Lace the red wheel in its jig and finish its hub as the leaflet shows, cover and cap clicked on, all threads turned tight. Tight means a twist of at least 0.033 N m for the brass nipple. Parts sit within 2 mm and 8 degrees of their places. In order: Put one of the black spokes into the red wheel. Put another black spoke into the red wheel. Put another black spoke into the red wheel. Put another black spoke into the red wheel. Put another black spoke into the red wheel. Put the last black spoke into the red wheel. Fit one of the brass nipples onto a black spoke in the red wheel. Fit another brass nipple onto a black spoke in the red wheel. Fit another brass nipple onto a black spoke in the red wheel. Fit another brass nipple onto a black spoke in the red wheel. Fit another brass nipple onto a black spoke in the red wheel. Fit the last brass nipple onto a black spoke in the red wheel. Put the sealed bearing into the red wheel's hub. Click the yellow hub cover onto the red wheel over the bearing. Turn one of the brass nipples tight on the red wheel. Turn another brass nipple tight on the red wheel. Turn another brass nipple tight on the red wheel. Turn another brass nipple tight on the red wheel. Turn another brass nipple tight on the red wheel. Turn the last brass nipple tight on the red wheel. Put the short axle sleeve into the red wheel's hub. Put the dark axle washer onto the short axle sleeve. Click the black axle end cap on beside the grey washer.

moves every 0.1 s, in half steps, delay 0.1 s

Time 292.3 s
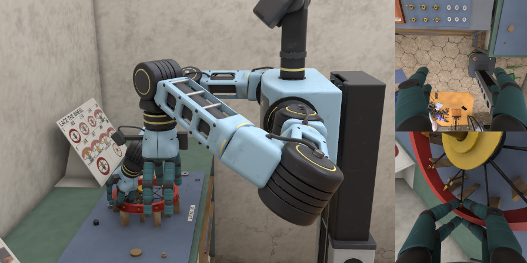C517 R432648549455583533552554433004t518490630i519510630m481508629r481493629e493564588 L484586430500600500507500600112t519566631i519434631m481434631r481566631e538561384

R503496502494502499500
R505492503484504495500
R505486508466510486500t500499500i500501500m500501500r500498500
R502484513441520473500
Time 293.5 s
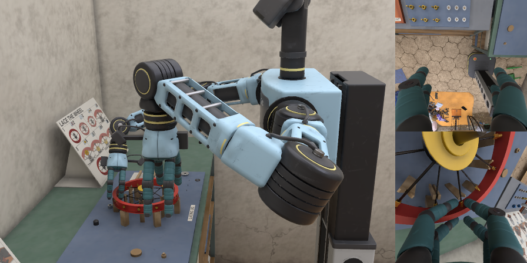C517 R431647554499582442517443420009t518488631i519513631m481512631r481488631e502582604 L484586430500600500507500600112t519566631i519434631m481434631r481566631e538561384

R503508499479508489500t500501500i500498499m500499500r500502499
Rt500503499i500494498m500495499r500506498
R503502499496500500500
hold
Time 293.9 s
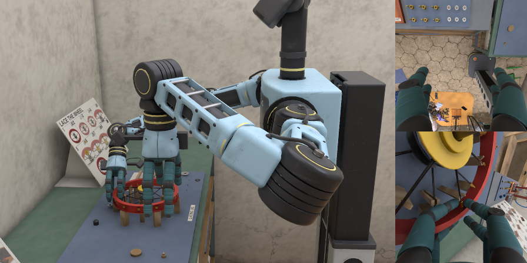C517 R430648554502573432509432427006t518489631i519511631m481511631r481489631e502585602 L484586430500600500507500600112t519566631i519434631m481434631r481566631e538561384

Rt500501500m500498499
Rt500501500i500497499
Rr500501500
Ri500496499m500499500
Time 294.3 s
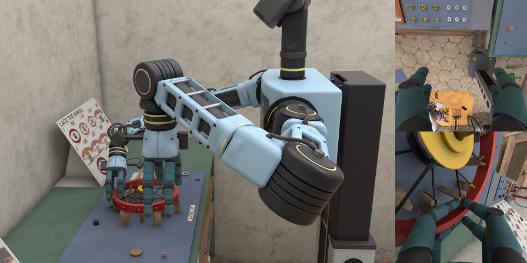C517 R430648553502573431510431428003t518491630i519509630m481508630r481493629e502585602 L484586430500600500507500600112t519566631i519434631m481434631r481566631e538561384

hold
hold
Rt500504499i500492497m500494498r500506498
Rt500510495i500484492m500486493r500514493
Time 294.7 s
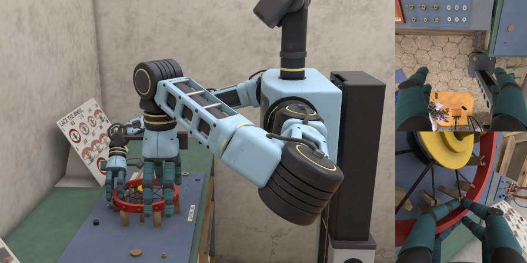C517 R430648553502573431510431428003t518491630i519509630m481508630r481493630e502585602 L484586430500600500507500600112t519566631i519434631m481434631r481566631e538561384

Rt500515493i500477487m500479488r500521488
hold
R504498500505500503500i500477487
R504496500514496508500
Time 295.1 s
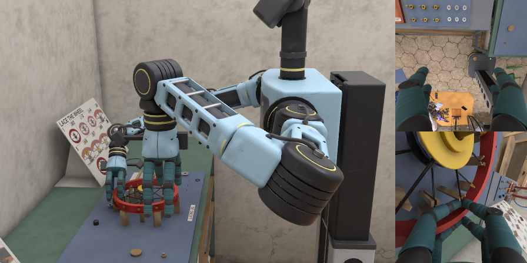C517 R430649553502573431510431428000t518493629i519508630m481506629r481495629e502585601 L484586430500600500507500600112t519566631i519434631m481434631r481566631e538561384

R507494497529490518500
R506492494545484526500
R508492491557480533500
R506492490565478536500
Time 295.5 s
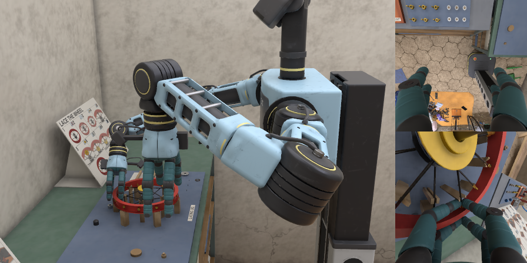C517 R431648553498582443519444419000t518493629i519508630m481506629r481495629e503581605 L484586430500600500507500600112t519566631i519434631m481434631r481566631e538561384

R507492488567476537500
R510494487567474537500e479438480
R510496487568474535500
R510498487569476533500
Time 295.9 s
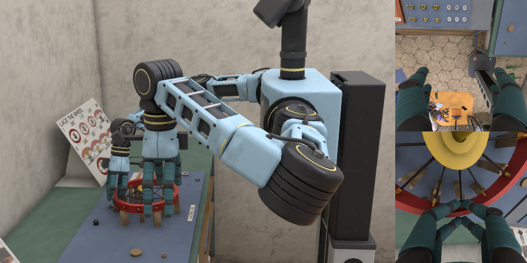C517 R431647552485596477538484409000t518493629i519508630m481506629r481495629e501571605 L484586430500600500507500600112t519566631i519434631m481434631r481566631e538561384

R510500487569476533500
R511504490570476532500
R511506490570476532500
R511506490571476530500
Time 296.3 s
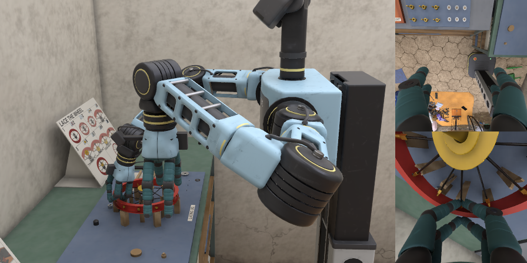C517 R432648550466593513550529419000t518493630i519508630m481506629r481495629e496564596 L484586430500600500507500600112t519566631i519434631m481434631r481566631e538561384

R510508492568478528500
R508506495556484523500
R507504497542488516500
R506502499524494510500
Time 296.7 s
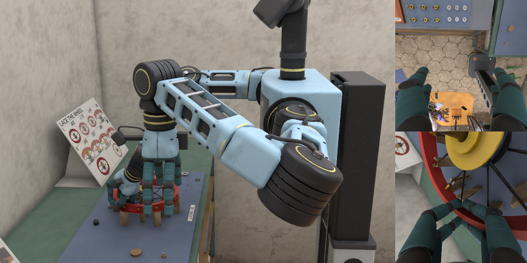C517 R433648549447573543551568447000t519493630i519508630m481506629r481495629e491564580 L484586430500600500507500600112t519566631i519434631m481434631r481566631e538561384

R504500500506500501500e501514498
R502498504485506493500e505510529
R500496507470510488500
R499494509462512486500
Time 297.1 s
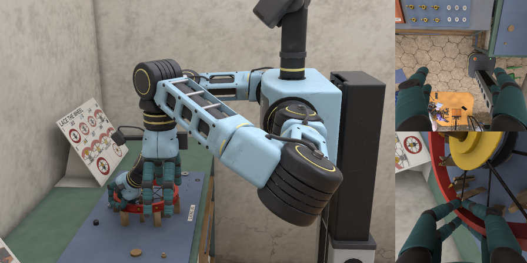C517 R433648549447573544551569448000t519493630i519508630m481506629r481495629e492565582 L484586430500600500507500600112t519566631i519434631m481434631r481566631e538561384

R500494507463510487500
R500496504475508491500
R501496503487504494500
hold
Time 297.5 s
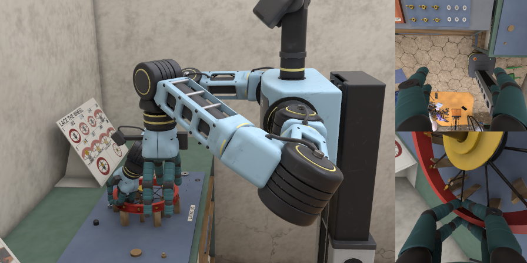C517 R433648549454582533552555435000t518493630i519508630m481506629r481495629e493565588 L484586430500600500507500600112t519566631i519434631m481434631r481566631e538561384

hold
hold
Rt500511495i500480489m500483491r500517491
Rt500505498i500491496m500493497r500507497
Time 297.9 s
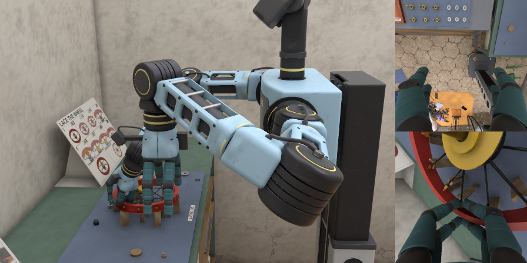C517 R432648549455584532552553433000t518493630i519508630m481506629r481495629e493565589 L484586430500600500507500600112t519566631i519434631m481434631r481566631e538561384

Rt500499500i500501500m500501500r500499500
Rt500498500i500502500m500502500r500498500
hold
R503500502
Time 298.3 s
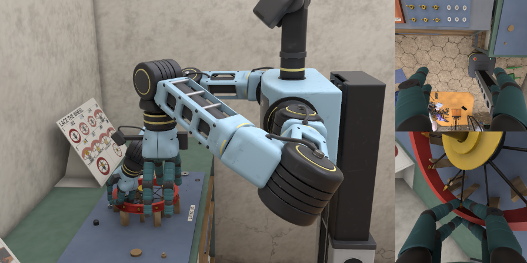C517 R433648549455584532552553433003t519491630i519510630m481508630r481493630e493565589 L484586430500600500507500600112t519566631i519434631m481434631r481566631e538561384

hold
R503496502490502496500
R505490503479506492500t500498500i500502500m500502500r500498500
R504486509453516480500
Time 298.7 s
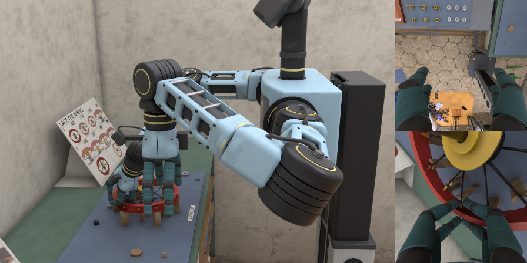C517 R433648549457585530552551431004t519490630i519510630m481508629r481493629e494565591 L484586430500600500507500600112t519566631i519434631m481434631r481566631e538561384

R498484518430524468500
R492488524409532457500t500498501i500502501m500503501r500496501
R487492529394538451500t500498501m500503501
R487500529392540447500t500499501r500496502
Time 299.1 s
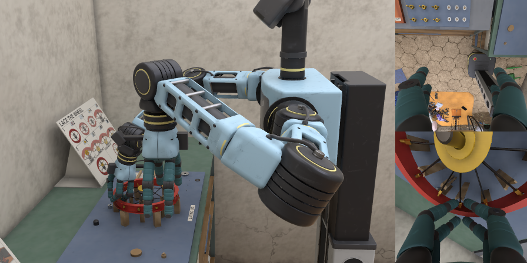C517 R433646550473596504548517414008t519488630i519512630m481510630r481491630e498567601 L484586430500600500507500600112t519566631i519434631m481434631r481566631e538561384

R488506528395538449500m500501501r500498501
R490512520410532456500
R493514512428524465500
R497512505452516475500
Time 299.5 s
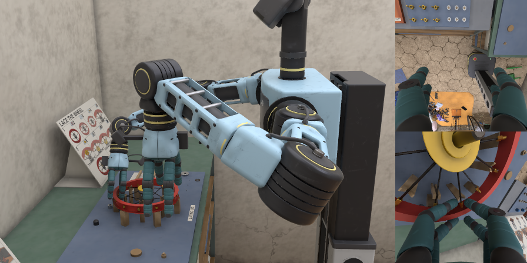C517 R431647554498584446520447418010t519487631i519513631m481513631r481487631e503582605 L484586430500600500507500600112t519566631i519434631m481434631r481566631e538561384

R500510500470510484500t500503500i500497500m500498500r500502500
Rt500503499i500495499m500496499r500504499
Rt500503499i500494498m500495498r500505498
Rt500502499i500495498m500495498r500505498
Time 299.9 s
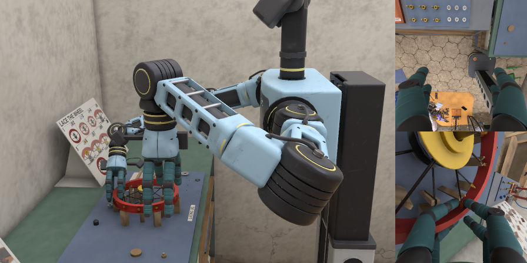C517 R431648554502573432510432427006t518490631i519511631m481511631r481489631e502585602 L484586430500600500507500600112t519566631i519434631m481434631r481566631e538561384

Rt500498501i500500501m500501501r500499501
Rt500501500i500496499m500498500r500502500
hold
Rt500502499i500495498m500497499r500503499
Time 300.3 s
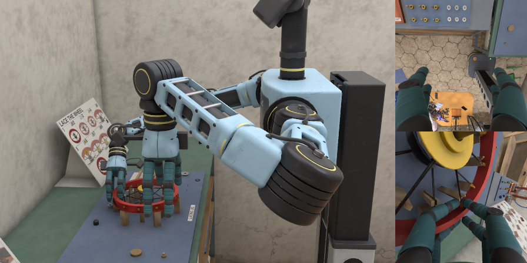C517 R431648553502573432510432427003t518490630i519509631m481508630r481492630e502585602 L484586430500600500507500600112t519566631i519434631m481434631r481566631e538561384

hold
Rt500501500i500497499m500499500r500501500
hold
Rt500504499i500492497m500495498r500505498
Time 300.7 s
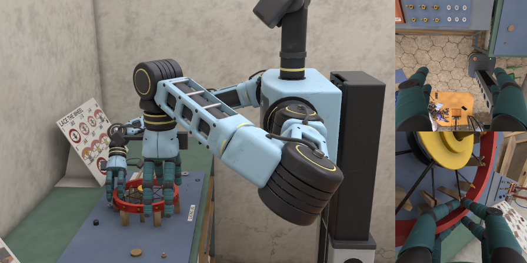C517 R431648553502573432510432427002t518491630i519509631m481507630r481493630e502585602 L484586430500600500507500600112t519566631i519434631m481434631r481566631e538561384

Rt500509496i500484492m500487493r500513493
Rt500512494i500479489m500482490r500518490
Rt500508496i500485493m500488494r500512494
R503498502502500504500t500505498i500490495m500493497r500507497
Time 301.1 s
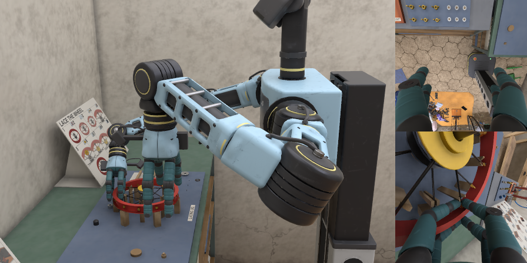C517 R431648553502573432510432427000t518492630i519508630m481506629r481494629e502585602 L484586430500600500507500600112t519566631i519434631m481434631r481566631e538561384

R504496500514496508500
R504494498527490517500
R506492494545484526500
R506492490557480533500t500506497i500487494m500490495r500509495
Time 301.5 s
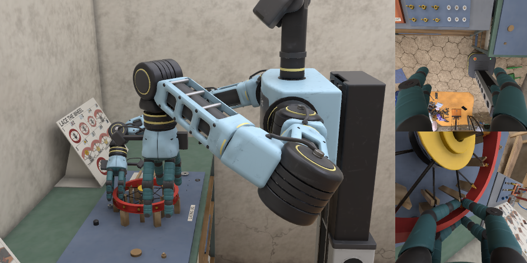C517 R431648553500578437514438423000t518492630i519508630m481506629r481494629e503584604 L484586430500600500507500600112t519566631i519434631m481434631r481566631e538561384

R509492489564478537500m500491495
R509492489567476537500m500490495
R509494489567476537500t500505499i500489496m500493497r500507497
R509496489568476535500t500506498i500487494m500491496r500509496
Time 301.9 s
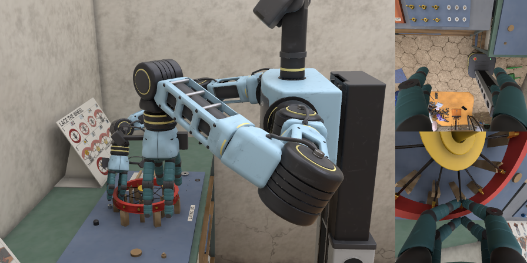C517 R431648552489594468534473410000t518492630i519508630m481506629r481494629e502574606 L484586430500600500507500600112t519566631i519434631m481434631r481566631e538561384

R510498487569474533500t501508496i500484492m500488494r500512494
R509500489570474532500t501510495i500482491m500485493r500515493
R509504489570476532500t500512494i500480489m500483491r500517491e465468427
R511504490570476532500t500513493i500478488m500481489r500519489e466478418
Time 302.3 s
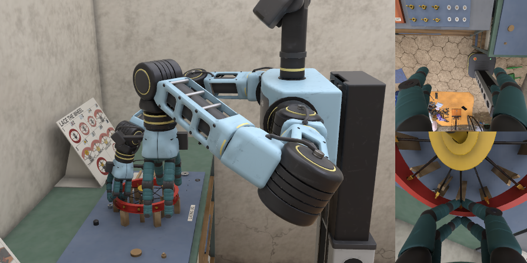C517 R432648550472596504548518414000t519492630i519508630m481505629r481494629e497567600 L484586430500600500507500600112t519566631i519434631m481434631r481566631e538561384

R511506493571476530500t500514493i500478487m500480488r500520488
R510506492568478528500
R509506494558484524500
R507504497542488516500
